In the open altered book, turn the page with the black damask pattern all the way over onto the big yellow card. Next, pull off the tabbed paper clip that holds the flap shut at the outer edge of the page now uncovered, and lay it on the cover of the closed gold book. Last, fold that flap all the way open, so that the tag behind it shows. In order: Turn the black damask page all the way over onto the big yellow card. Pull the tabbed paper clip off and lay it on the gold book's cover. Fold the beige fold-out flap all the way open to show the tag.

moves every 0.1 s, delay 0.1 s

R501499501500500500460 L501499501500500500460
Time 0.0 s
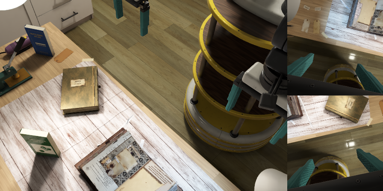C554 R486650435500600500431500573110e544539487 L560641336500600500431500572110e616547400

R498502497497501500460 L494503503499500500460
R493507490493502499460 L484510507498500501460
R488512484489504497500 L473518512496501501500
R484515478485505496460 L464524515494501501460
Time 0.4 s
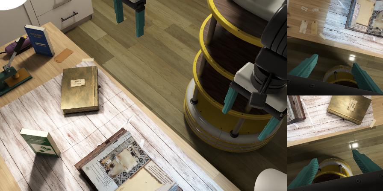C554 R483653430502600491434508574070e540542488 L553645338499600497431502573070e612548400

R483518476483505496460 L459526518494501501460
R482518474482505497467 L458527518494501502460
R482518473481506497500 L458528518494501502467
R482518473481506496500 L459528517494501502500
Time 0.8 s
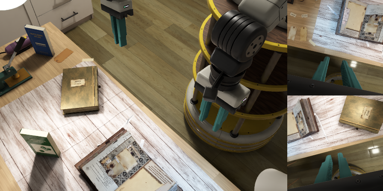C554 R475661419506594465441531574017e528550491 L535657345498599488432507573030e600553403

R482518474482506496500 L458527517494500502500
R482518474482506496500 L458527517494500502500
R482518473481506496500 L458527518493501502500
R482518473481506497500 L458527517493501502500
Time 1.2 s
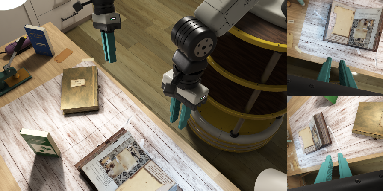C554 R467670407508581442450554568017e515563497 L516670352496598479433512573021e585561408

R482518473481506497500 L458527517494501502500
R483518473481506496500 L459528517494501502500
R482518473481506496500 L458528517494501502500
R482517473482506497500 L459527517494501502500
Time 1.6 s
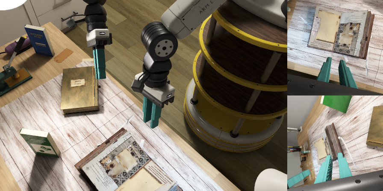C554 R459678396506562422460573555017e502585504 L497682360493595471433518572021e571574416

R483517473482506497500 L460528516494501502500
R484517473482506497500 L462528514494501502500
R485516476483505497500 L469529511495501502500
R488512480486504497500 L479529505495501501500
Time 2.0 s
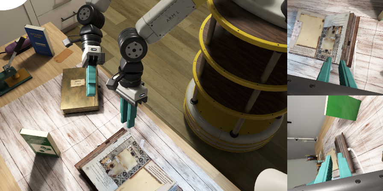C554 R451686385502540408468587537017e496612507 L480695366491593463434522572021e559592423

R494507488491503498500 L490526499
R499502495 L498520496499500501500
L503511495
hold
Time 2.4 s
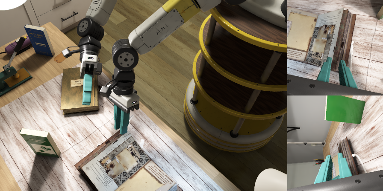C554 R449688381501533406471590531017e496621506 L477704365491592461434524571021e557602423

hold
hold
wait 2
R503498500 L503498500
L504498500
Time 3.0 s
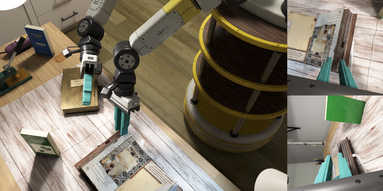C554 R449688381501533406471590531017e496621506 L478704365491591461434524571021e557602423

R502498500
hold
hold
L503501498499500500500
L504503495
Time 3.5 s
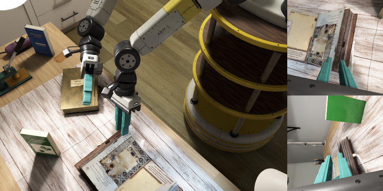C554 R449688381500533406471590531017e496620506 L478705364491591460434524571021e557601423

L505504493
L507503492500500501500
L508499493
L508493493501500501500
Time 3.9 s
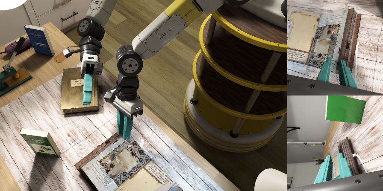C554 R449688381500533406471590531017e496620506 L481706361490591460434524571021e558601422

L509487492502500502500
L512482489502500502500
L515478485503500503500
L519477482505500504500
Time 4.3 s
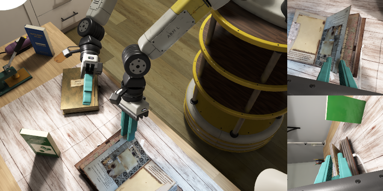C554 R449688381501533406471590531017e496620506 L485699356487592463433519572021e562592417

L524479476506500505500
L528482472507500506500
R502499500 L531490468508500507500
L532499466508501508500
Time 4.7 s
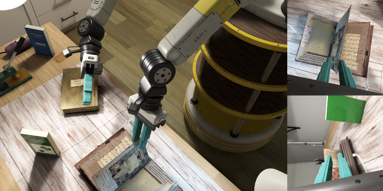C554 R449688381501533406471590531017e496620506 L496692344479594472432506573021e575581404

L532509466508501508500
L531516468508500507500
L527522472507500506500
L523525476506500506500
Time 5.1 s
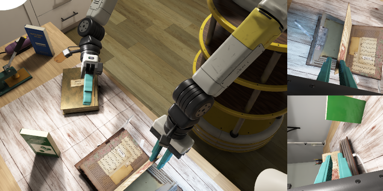C554 R449688381500533406471590531017e496620507 L509699331469593483432491573021e589585386

L518524481505500505500
L514520486503500503500
L509509491502500502500
L503498495500500501480
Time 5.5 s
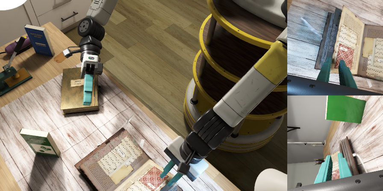C554 R449688381500533406471590531017e496620507 L515707324464593488433484572021e597594377

L491491501497500500500
R501499499 L477489507493500500500
R505504492 L465493511490499500500
R510511483 L458501514489499499500
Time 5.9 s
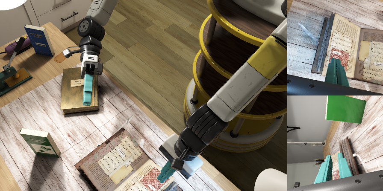C554 R450688380501533406471590531017e496621505 L506704326464591480433490573000e589592384

R514516475 L458511514490499499500
R516520471499501500500 L463518512492499500500
R515521471498501499500 L473522509494500500500
R513521474498501498500 L481523507496500500500
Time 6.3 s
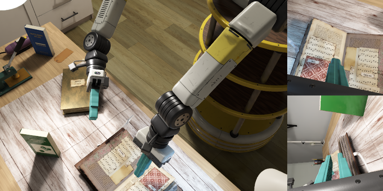C554 R456697368500532405472591530017e497631497 L490711330466589469432499573000e574602395

R511520478498500498500 L489520504
R509518482497500498500 L495516502
R506515486497500498500 L499510500
R505511490 L501506501
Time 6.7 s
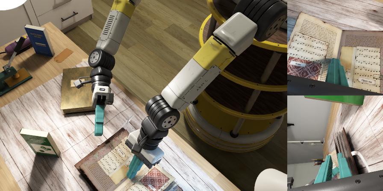C554 R459705360502528404475593527017e501641488 L486718331466588468432500573000e571610397

R503505495 L501504501
hold
L501503501
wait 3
R501499501
R500499501
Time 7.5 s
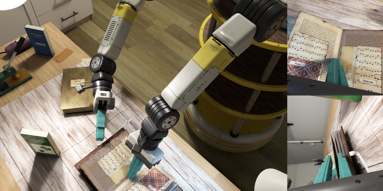C554 R460707358502528404475593526017e502643486 L486718331466588467432501573000e570611397

hold
hold
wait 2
R504499499
R506500497
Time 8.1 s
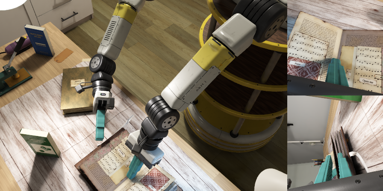C554 R460707358502528404475593526017e502643486 L486718331466588467432501573000e570611397

R507500495
R507500494500500500484
R505501496
R503501498
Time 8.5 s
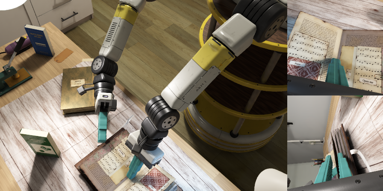C554 R462707356502528404475593526017e503643485 L486718331466588467432501573000e570611397

R502500499
hold
hold
hold
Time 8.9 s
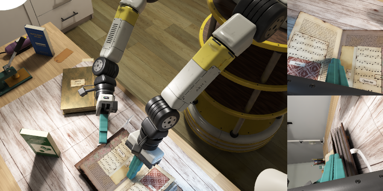C554 R462708355502528404475593527000e503644485 L486718331466588467432501573000e570611397

R501498501
R500498503
R497497506
R494495509
R490493512
R488492514
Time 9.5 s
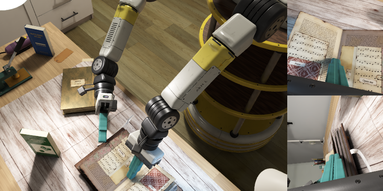C554 R461707357502528404475593526000e502642486 L486718331466588467432501573000e570611397

R487491515
R487491515
R488493514
R493495510
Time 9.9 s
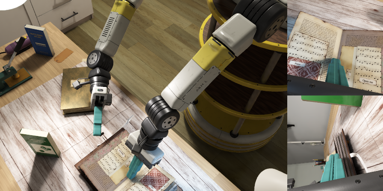C554 R456704363501528404475593527000e501640489 L486718331466588467432501573000e570611397

R497496504500500500500
hold
hold
hold
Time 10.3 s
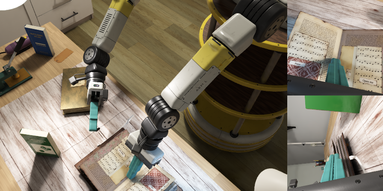C554 R454703364502528404475593527000e500639490 L486718331466588467432501573000e570611397

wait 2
R502499501
hold
R499497504 L501499502
R493493511 L502490503501501500500
R487491521501501501500 L501481507501504500520
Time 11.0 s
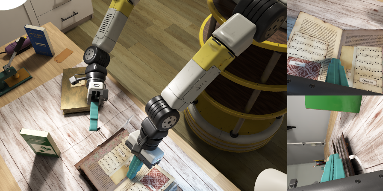C554 R453703366502528404475593527000e500638491 L486718332466588467432501573000e571609397

R482491532503501502500 L499472511500507500500
R478493540504500503500 L497473516500511499500
R476498545504500504500 L494477521501515498500
R476502546505501505500 L493483523501517497500
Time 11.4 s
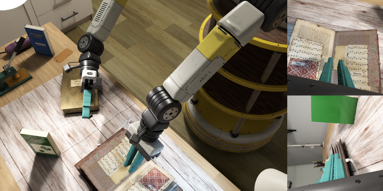C554 R444700380500532405472591531000e497632501 L484708337463589472442501582020e574599396

R476502546505501505500 L491487524501518498500
R476503545505501504500 L490490524501518498500
R478505543505501504500 L491491523501518498500
R482509535504501504500 L490491524501518498500
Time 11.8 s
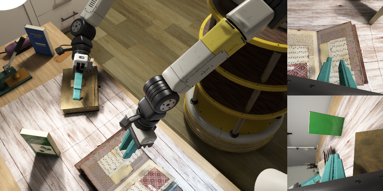C554 R433702400496538408467587538000e496629510 L480703347460590484466502594020e576597394

R487513525 L491492524501518497500
R494515515502500501500 L492496523501518497500
R498513507 L493502521502516498500
R500508502500500501514 L494509517501513499500
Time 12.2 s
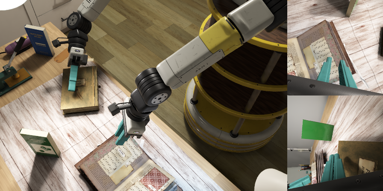C554 R427708410494542409465584541000e496633511 L475700357462592496493502600020e575602393

R502505500 L496513511501508499500
L498514507500504500500
R502500499 L500511502500502500500
L502506501
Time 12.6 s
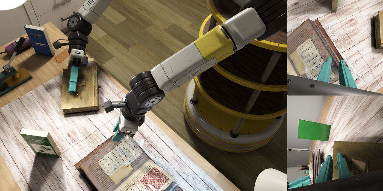C554 R427710410494541409464584541014e496635510 L473706362463593501504501600020e573608394

hold
hold
hold
hold
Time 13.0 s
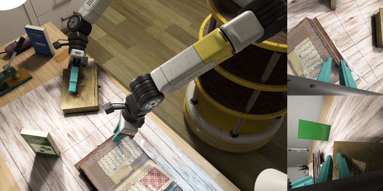C554 R427710410494541409464584541014e496635510 L473707362463593501504501600020e573609394

R501498501503500502500
R501498501506500505500
R500497502509500508500
R499497502511500510500
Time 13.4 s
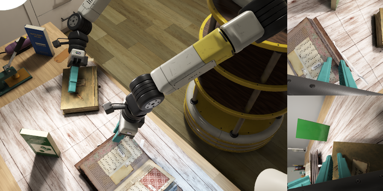C554 R427710410491548413459578547014e496629511 L473707361463593501504501600020e573609394

R499495502512500510500
R500493503513500510500
R499487507511501509500
R499481511509501508540
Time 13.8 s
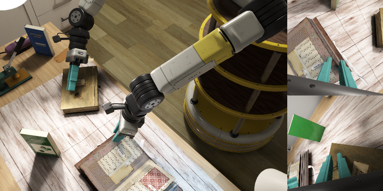C554 R426707412482560422449562559014e495615511 L473707361463593501504501600020e573609394

R501475516507500506540
R503471519504499503540
R503474519502500501540
R504480516501500500531
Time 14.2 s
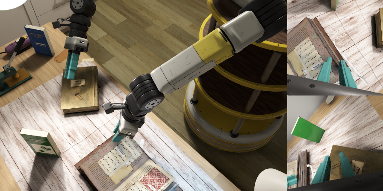C554 R426696419478564427445554564046e497601516 L473707362463593501504501600020e573609394

R503488509
hold
hold
hold
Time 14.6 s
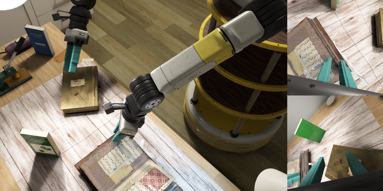C554 R427693422479565427445554564055e498598518 L473707361463593501504501600020e573609394

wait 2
L500499500
L499499499
L499500498
L498499498
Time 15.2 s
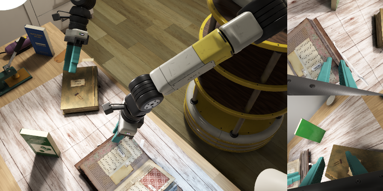C554 R427693422479565427445554564055e498598518 L473708361463593501504500600020e573610394

L498499498
L498499498
L499499498
L500498498
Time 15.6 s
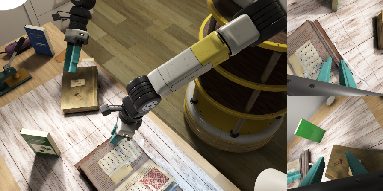C554 R427693422479565427445554564055e498598518 L471708360463593501504500600020e572613395

L502498498
L503497498
L504495498
L505492497500499501500
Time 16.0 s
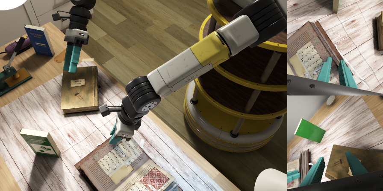C554 R427693422479565427445554564055e498598518 L471706359463593501504500600020e572613395

L506490495
L507489493500498500500
L507490493
L507492494500498500500
